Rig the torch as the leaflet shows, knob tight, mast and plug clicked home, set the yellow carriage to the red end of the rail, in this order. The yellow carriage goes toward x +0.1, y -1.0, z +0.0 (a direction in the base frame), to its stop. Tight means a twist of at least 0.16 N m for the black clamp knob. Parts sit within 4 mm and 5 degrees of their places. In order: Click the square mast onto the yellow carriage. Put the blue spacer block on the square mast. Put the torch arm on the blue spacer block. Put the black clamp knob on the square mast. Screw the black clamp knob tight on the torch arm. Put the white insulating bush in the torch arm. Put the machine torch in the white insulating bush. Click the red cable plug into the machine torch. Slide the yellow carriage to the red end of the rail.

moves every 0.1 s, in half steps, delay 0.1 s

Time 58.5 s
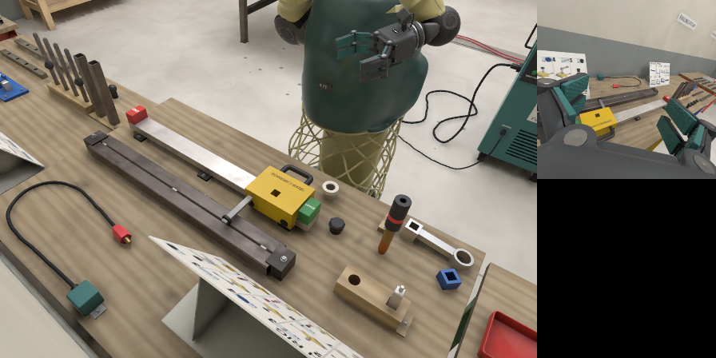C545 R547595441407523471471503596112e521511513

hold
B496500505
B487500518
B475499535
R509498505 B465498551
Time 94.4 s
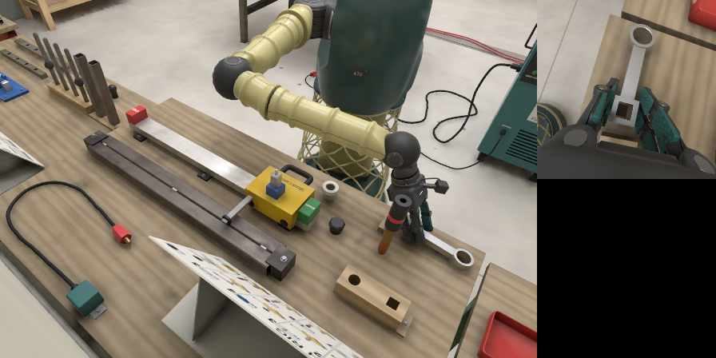C545 R596681385536588470438499422035e478625472

hold
R500498500
R500482500
R500462500
R499438502498504499500e494470505
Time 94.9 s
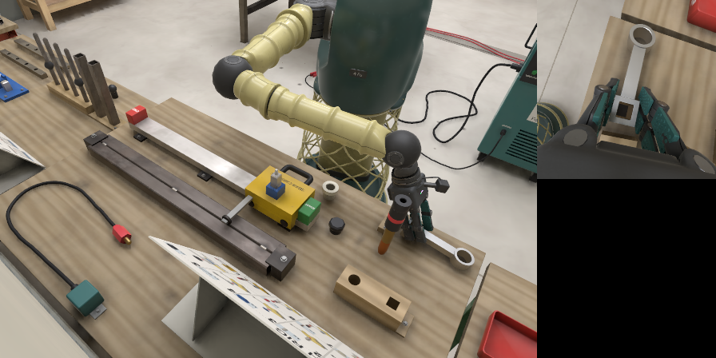C545 R596677385536588471438500422035e478622472

R496424507498510499500e492466506
R488408513498516499500e487452511
R480398517498522499500e483434516
R473398528498526499500
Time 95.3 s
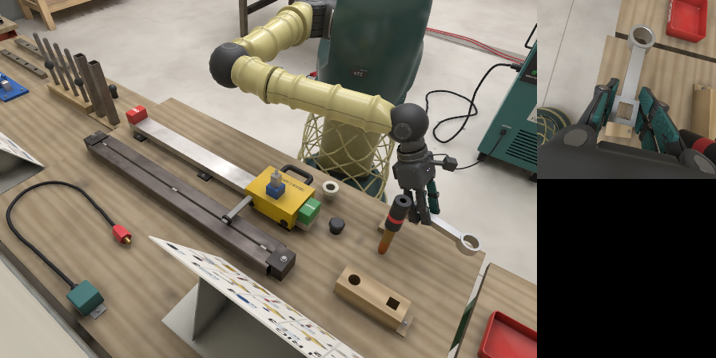C545 R594659387533588466429499429035e476612474

R463400533498528499500
R456406537496532499500
R447412541496536499500
R442420544498536499500e463440543
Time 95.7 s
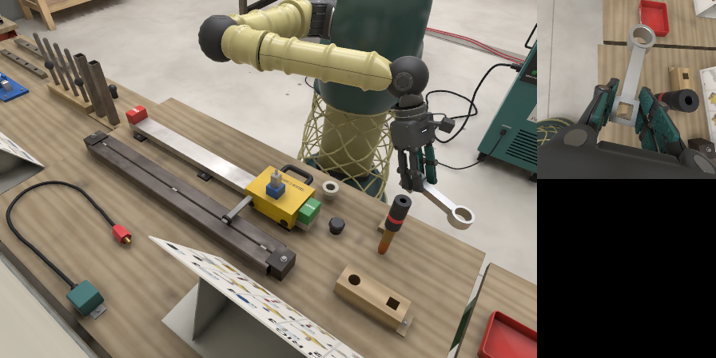C545 R585639395524587456414497448035e469596482

R436426542498538499500e463450543
R433436539498538499500
R429440536498538499500
R424448532498538499500
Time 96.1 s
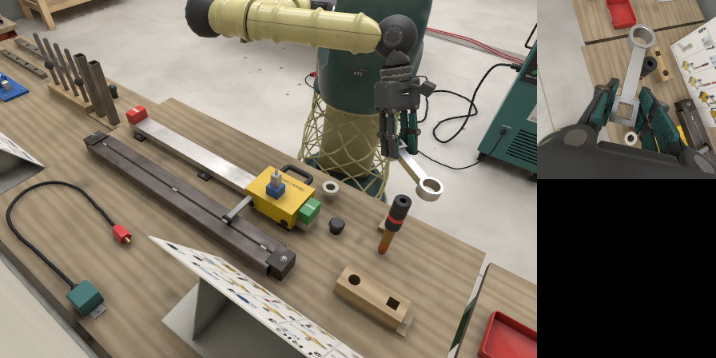C545 R570624404511586450403497474035e461586492

R421452529498538499500
R416460526498538499500
R411464520498538499500e466480546
R406472515498538501500e465488544
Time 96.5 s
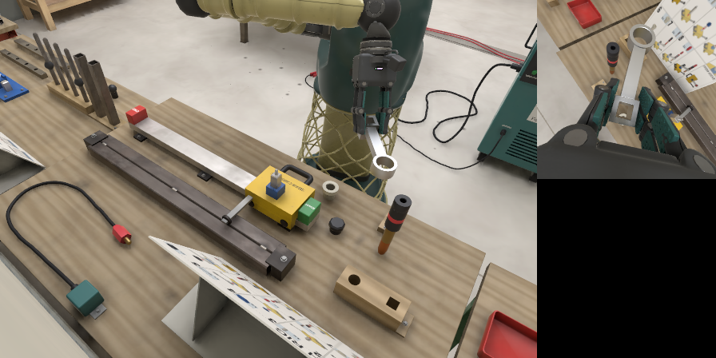C545 R553615410497585448400498502035e453579503

R402480509498538501500
R398490502498538501500
R393500494496538501500
R391514487496538499500e468514532
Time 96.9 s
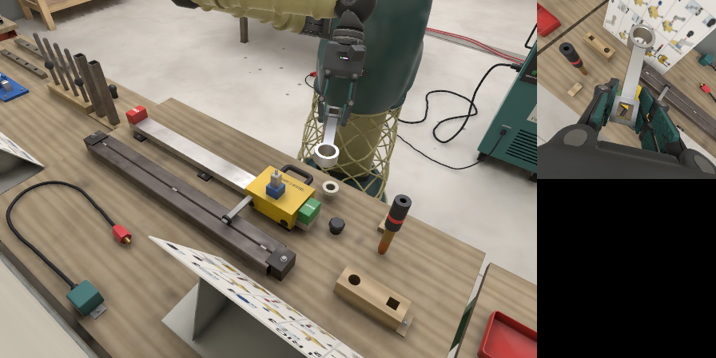C545 R531613410482584449405498530035e446577512

R395528480498536499500e472522523
R407546475498532501500e477526514
R420560475498528501500
R443570480498522501500
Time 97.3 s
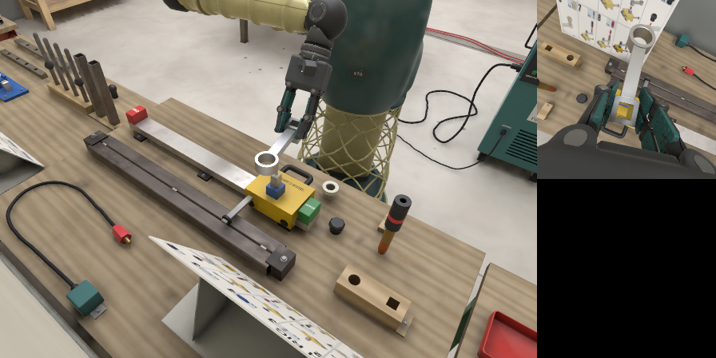C545 R511622406471583453415500552035e441583515

R461574485499516502500
R480562490499512502500
R493544496498508499500
R498528499
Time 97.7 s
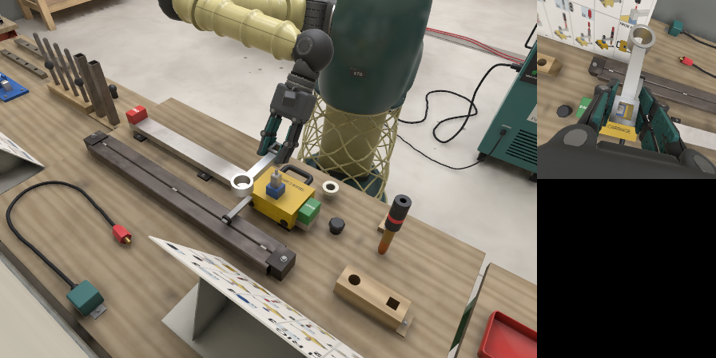C545 R505635404466583456420500560035e440588514

R500516500
R500506500
R502500501499500502500
hold
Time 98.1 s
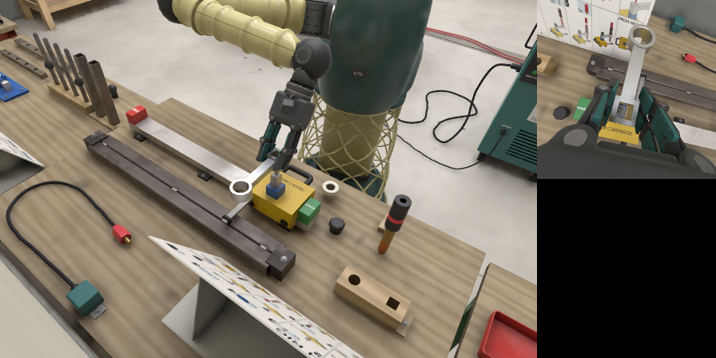C545 R505637404466583456420500560035e439589514

hold
hold
hold
R502510501
R502520501500500500500e497516497
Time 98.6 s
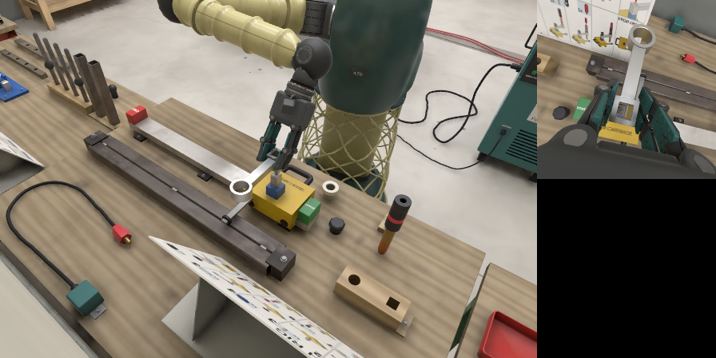C545 R505638404466583456420500560035e439589514

R500526500
R500526500
R500520500
R502514501
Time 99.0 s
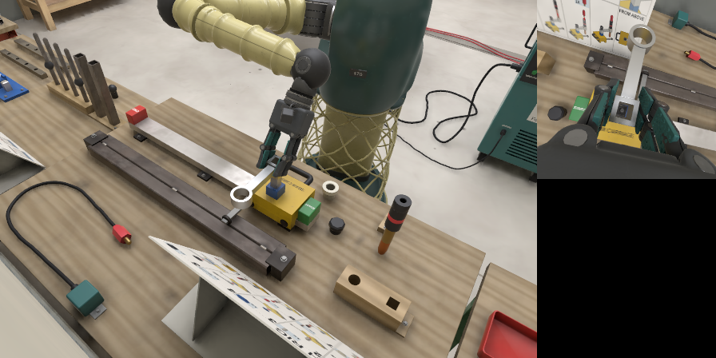C545 R505644404466583456420500560035e439592513

R502512501
R500514500
R500520500
R500524500
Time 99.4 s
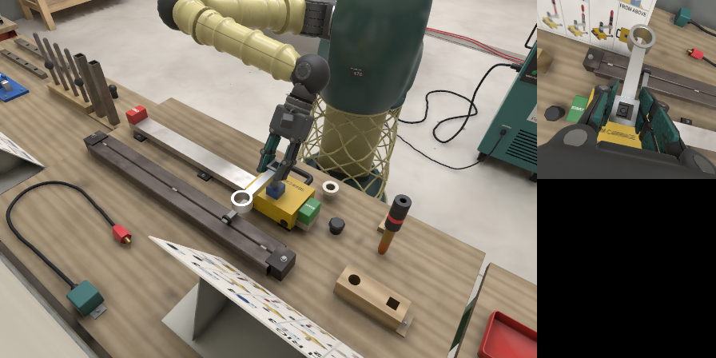C545 R505647404466583456420500560035e439594513

R500526500
R500524500
R502518501
R500514500
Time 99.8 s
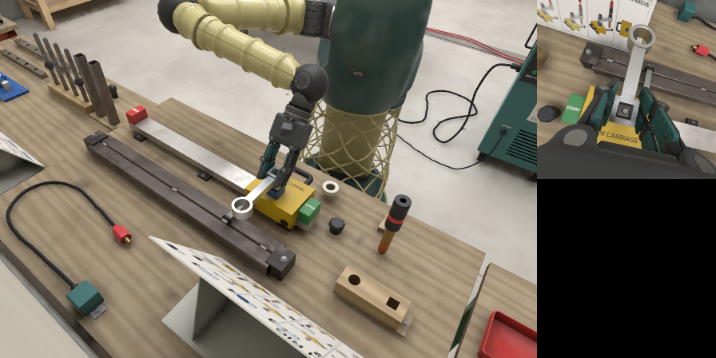C545 R505653404466583456420500560035e438596512

hold
hold
R500504500502500501532
hold
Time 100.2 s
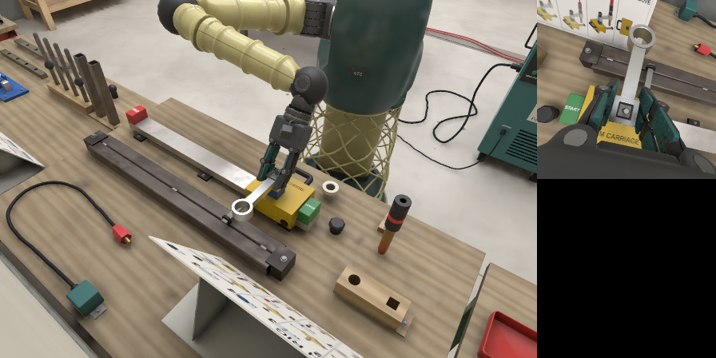C545 R505653404466583456420499560036e438596512

hold
hold
R501494502
R507478506500496500500
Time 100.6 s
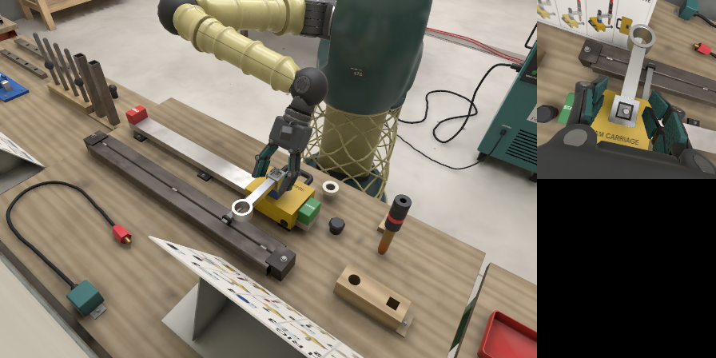C545 R505654404466583457420499560067e438596512

R514458510502490501500
R526444510508478502500e503480505
R541444503514466502500
R554460493518456503500
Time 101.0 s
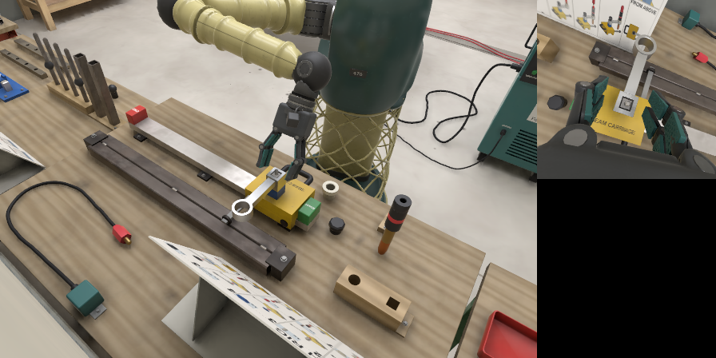C545 R510643405472586456412495547067e439592513

R561474484520450504500
R562492480522446504500
R558506479522446504500
R552516479522446504500e526516462
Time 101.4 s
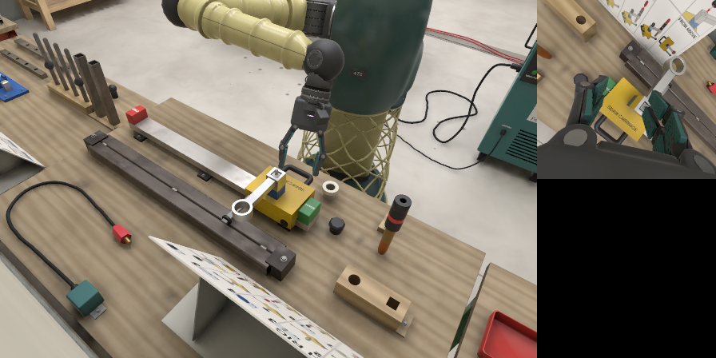C545 R523641401486591462401488508067e445590506

R547522480522446504500e526524460
R547530482522446504500
R545532482522446504500
R542536483522446504500
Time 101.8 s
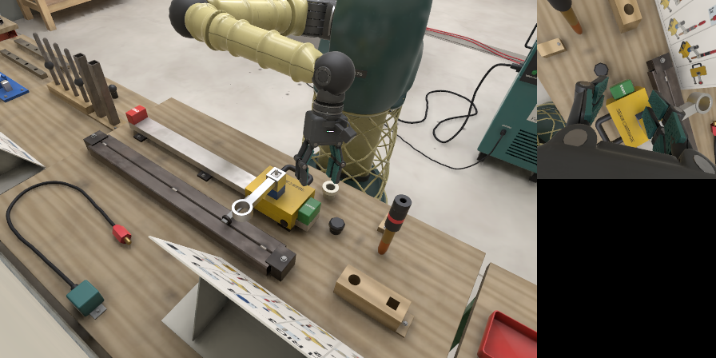C545 R533647397496597474407487466067e451594498

R540540482522446504500
R538546482522446504500
R540552484522446504500e542536454
R537556486517452505500e542540456
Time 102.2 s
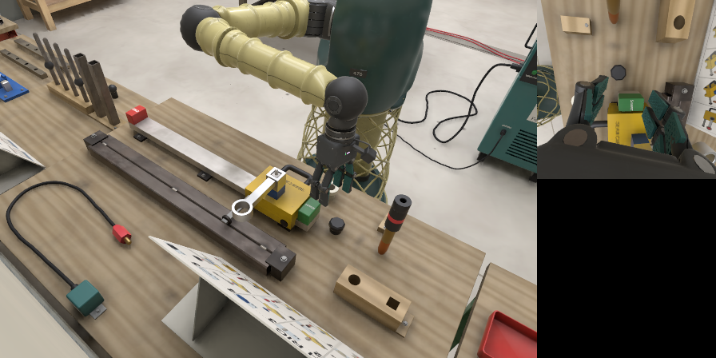C545 R541657394500600490428493430067e460600488

R531556486515460504500
R522546490512470503500
R514534496508482502500
R506522500502492501500
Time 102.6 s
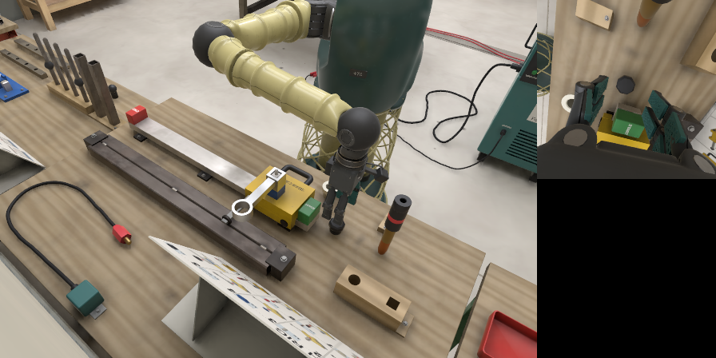C545 R546667391500600500447499415067e467606481

R500514500500496500500
hold
hold
R502500501
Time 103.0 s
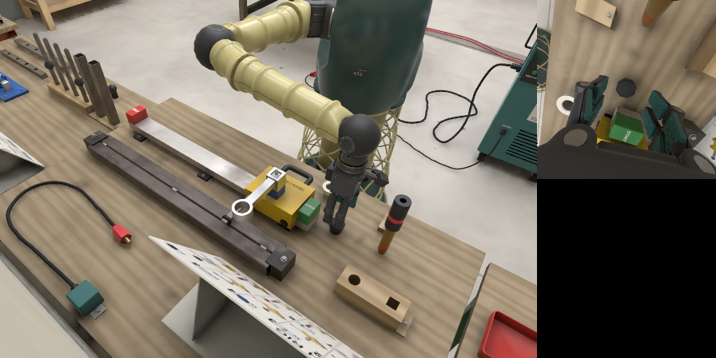C545 R546669391500600500448500414067e467607481

hold
R500502500
R500518500
R502538501500502500500
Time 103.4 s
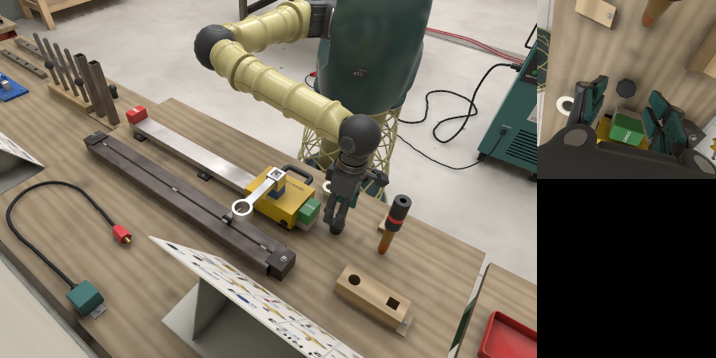C545 R546670391500600500448499414067e467608481

R502552499
R502552499
R500542500
R500530500
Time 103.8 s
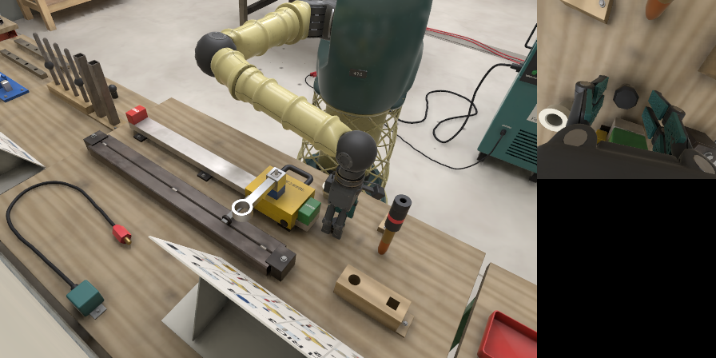C545 R547681391500600500448500415067e467613480

R500518500
R502510501
hold
hold
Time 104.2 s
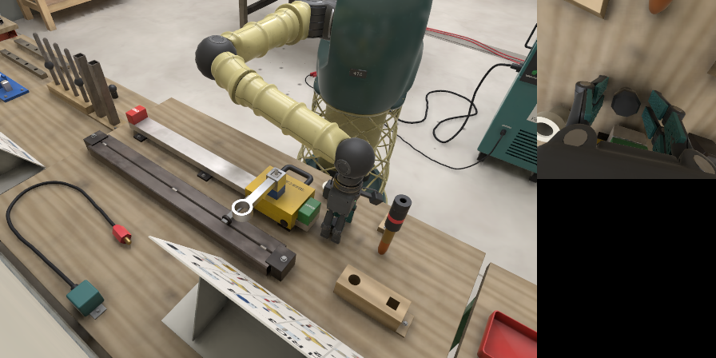C545 R547684391500600500447499415067e467614480

hold
R500500500501500498460
hold
hold
hold
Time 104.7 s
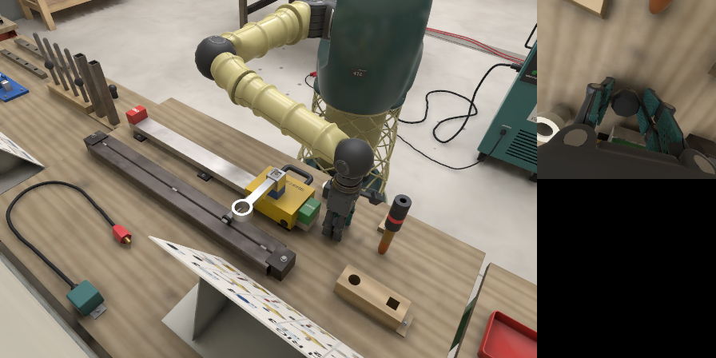C545 R547684391500600500447500415039e467614480

hold
hold
R500490500
R500472500499500502500
R499452502e499478504
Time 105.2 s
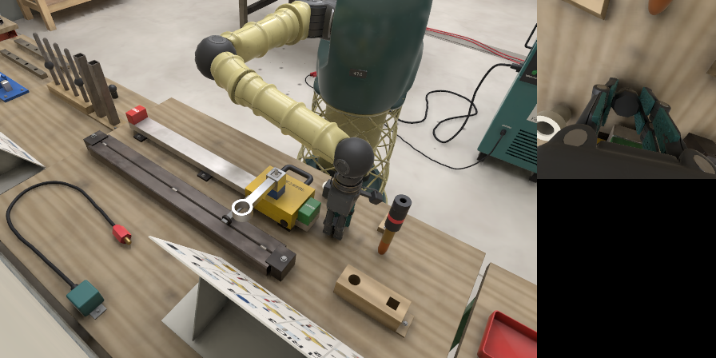C545 R546681391500600500447500415039e467613480

R495436503500496500500e493476509
R484424506500490500500e488470513
R465412513500484500500
R451410519502480501500
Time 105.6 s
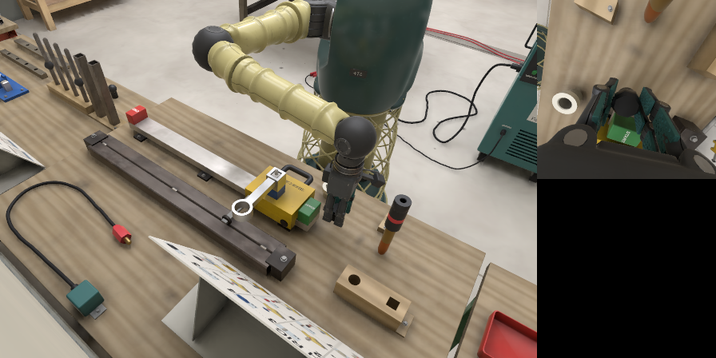C545 R543665392500600499453499412039e464606483

R437414524502476501500
R430422526502474501500
R423430528502474501500
R418434531502476501500
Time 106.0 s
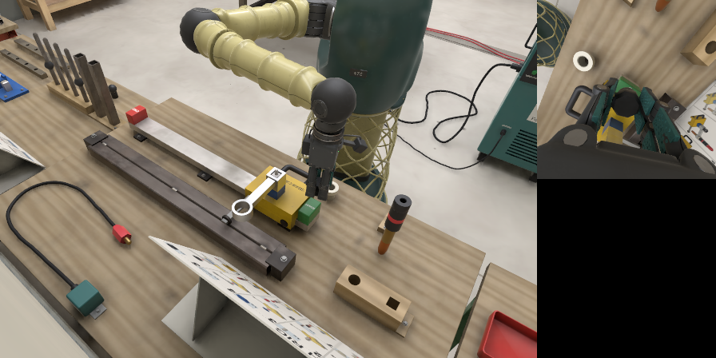C545 R528648398500600500471500404039e455598493

R416440532501478502500e455486549
R423452530501482502500
R435470525502486501500
R451488517502490501500
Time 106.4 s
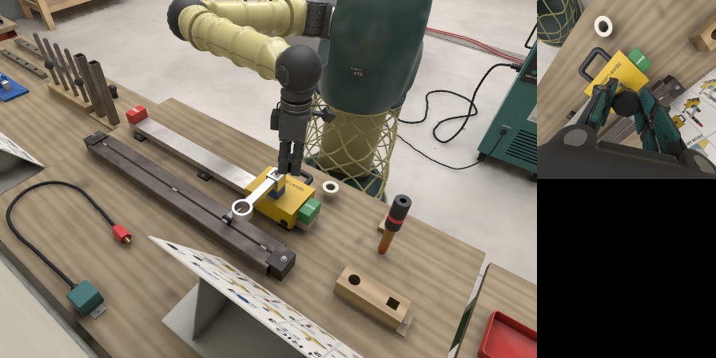C545 R511638404500600500484500401039e445596503

R470504510
R486514504
R495514503500498500500
R499508502
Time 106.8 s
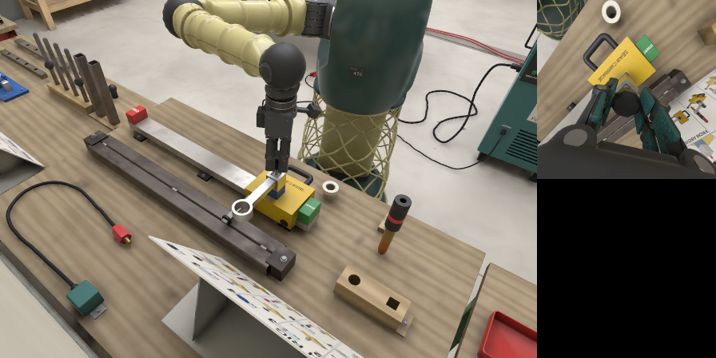C545 R507640406499600500487500401038e443597506

R500502500
hold
hold
hold
R500504500
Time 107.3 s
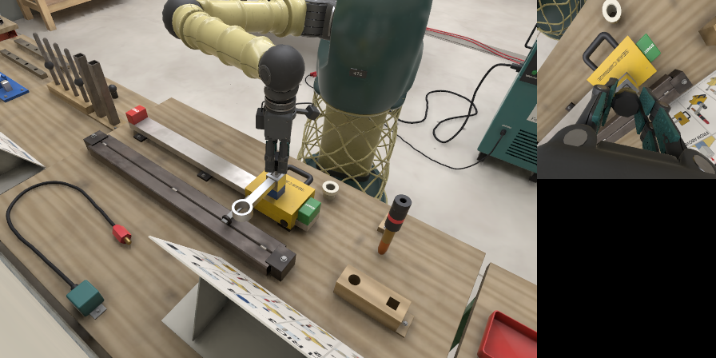C545 R507640406500600500487500401038e443597506

R498510499501500498500
R500514500
R500514500
R502512499
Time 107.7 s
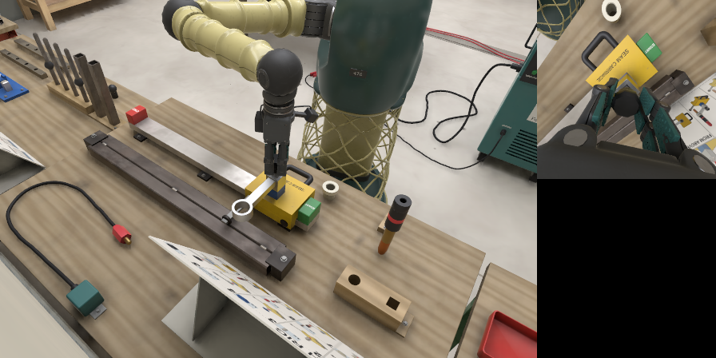C545 R507643406501600500487501401038e442599506

R502512499
R500516500
R500512500500508500500
R500508500500544500500
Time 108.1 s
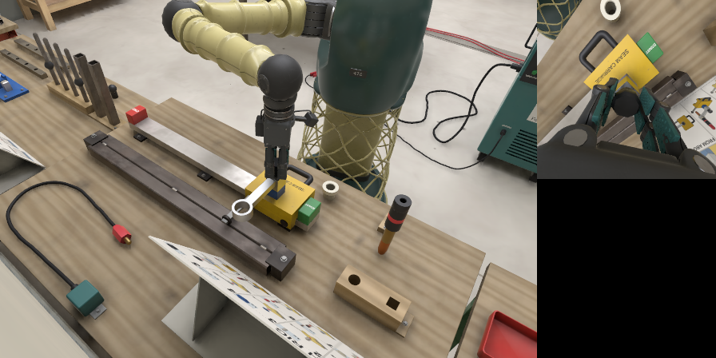C545 R507645406501600500485500401039e442599506

R499508498500582500500e499496502
R499508498500602500500e499496502
R499508498500606500500e502492501
R498508499500606500500e501488502
